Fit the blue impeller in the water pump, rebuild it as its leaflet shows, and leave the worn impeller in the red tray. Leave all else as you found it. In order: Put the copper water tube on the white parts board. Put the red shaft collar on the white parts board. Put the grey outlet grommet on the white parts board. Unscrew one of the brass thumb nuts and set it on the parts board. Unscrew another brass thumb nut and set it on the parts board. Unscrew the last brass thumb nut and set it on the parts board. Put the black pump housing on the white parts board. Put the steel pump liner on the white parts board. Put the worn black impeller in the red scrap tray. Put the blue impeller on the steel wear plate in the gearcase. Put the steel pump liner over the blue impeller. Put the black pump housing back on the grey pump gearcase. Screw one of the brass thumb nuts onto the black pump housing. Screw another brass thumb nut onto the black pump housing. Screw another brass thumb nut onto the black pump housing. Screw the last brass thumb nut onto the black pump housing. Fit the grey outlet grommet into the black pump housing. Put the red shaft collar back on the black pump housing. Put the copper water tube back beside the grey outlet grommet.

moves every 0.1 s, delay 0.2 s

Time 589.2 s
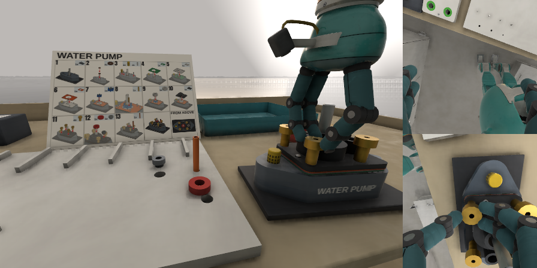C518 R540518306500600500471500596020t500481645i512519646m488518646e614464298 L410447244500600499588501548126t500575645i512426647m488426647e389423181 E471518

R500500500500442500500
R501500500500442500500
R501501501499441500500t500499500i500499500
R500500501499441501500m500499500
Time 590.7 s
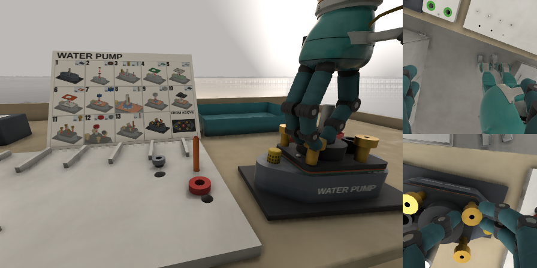C518 R540518306500600500406500465022t500480645i512519646m488519646e614466298 L410447244500600499588501548126t500575645i512426647m488426647e389423181 E471518

R500500500
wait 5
R500500500500501500500t500504501i500496501m500502501
R500500500500502500500t500504499i500497499m500498500
R500500500500503500500t500507497i500495498m500496499
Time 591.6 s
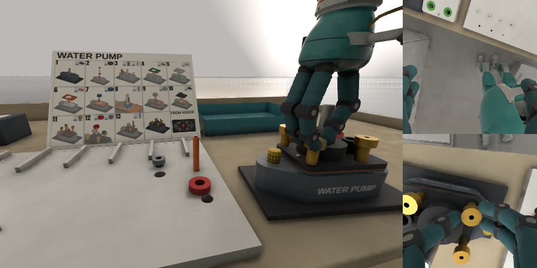C518 R540518306500600500406500465021t500480645i512519646m488519646e614466298 L410447244500600499588501548126t500575645i512426647m488426647e389423181 E471518

R500500500500505500500
R500500500500516500500t500508497i500494498m500493498
R500500499500529500500t500509497i500493498m500492498
R500500499500543499500t500510497i500492498m500491498
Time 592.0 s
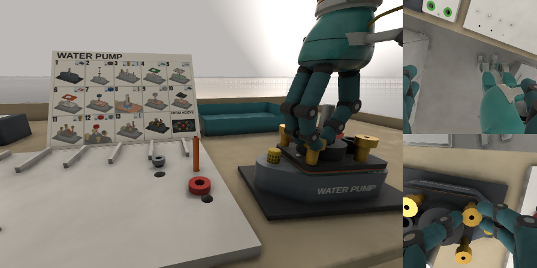C518 R540518306500600500404500472017t500483644i512516646m488519646e614466298 L410447244500600499588501548126t500575645i512426647m488426647e389423181 E471518

R500500499500553499500
R500500499501557500500
R500500499501558500500
R499500499500558500500
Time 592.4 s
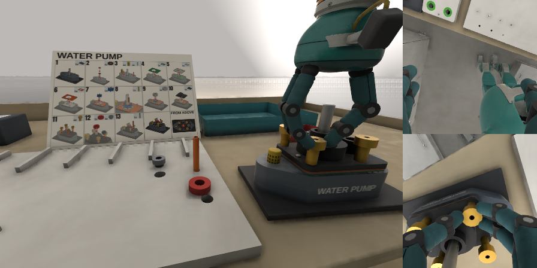C518 R540518306500600500408500540015t500484645i512516646m488517646e614465298 L410447244500600499588501548126t500575645i512426647m488426647e389423181 E471518

R499500500500559499500
R500500500500559499500
R500500500501555500500
R501500500501535500500t500511495m500490496
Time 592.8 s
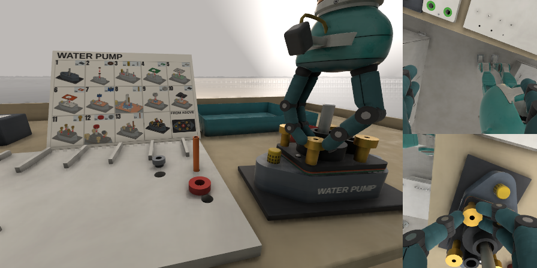C518 R539518306500600500463500593015t500484645i512515646m488518646e614465298 L410447244500600499588501548126t500575645i512426647m488426647e389423181 E471518

Rt500513494i500493497m500487495
Rt500515494i500492497m500485494
Rt500514494i500493497
R501500500500500500500t500515494i500492497m500484494
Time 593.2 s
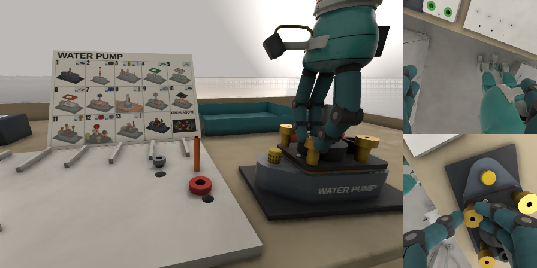C518 R539518306499600500514500599014t500484645i512513645m488518646e614465298 L410448244500600499588501548126t500575645i512426647m488426647e389423181 E471518

hold
hold
hold
R500500500
hold
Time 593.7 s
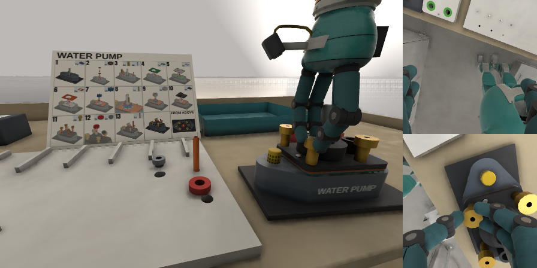C518 R538518306499600500514500599014t500484645i512513645m488518646e614465299 L410447244500600499588501548126t500575645i512426647m488426647e389423181 E471518

hold
Ri500494498
Rt500514494
R502500500t500507498i500497499m500492498
R503500500500499500500t500499500i500500499m500500501
R504500500499489499500t500499500i500502500m500502500
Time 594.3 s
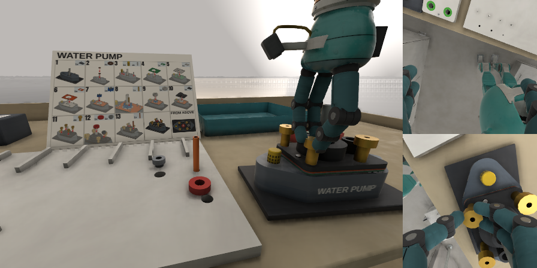C518 R538518306499600500514500599014t500484645i512513646m488519646e613465299 L410447244500600499588501548126t500575645i512426647m488426647e389423181 E471518

R504500500499475499500t500498500i500503500m500503500
R503500500500460500500
R503500500500449500500m500501500
R502500500500443500500m500499499
